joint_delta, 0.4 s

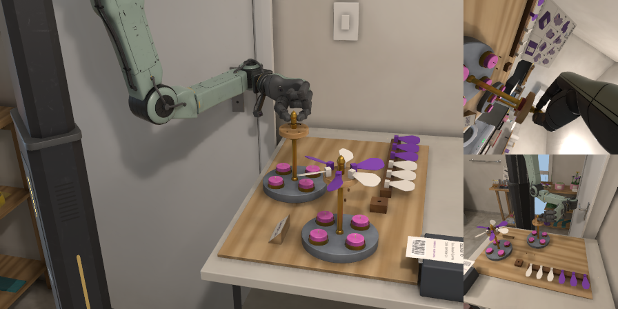R joints -16 5 89 -87 -101 4, 468 -142 1059, -52 -84 -12, 84 -53 7, 3, tips 20 40 149, 22 70 151, 8 54 76, -13 52 67. Torso joints 801. Base. Camera -270 -1365 1622, 38 83 -42, 90 -44 -6

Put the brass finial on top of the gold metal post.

R500500501500500500515t500490500i499510499m500500505r500499506 B500500500
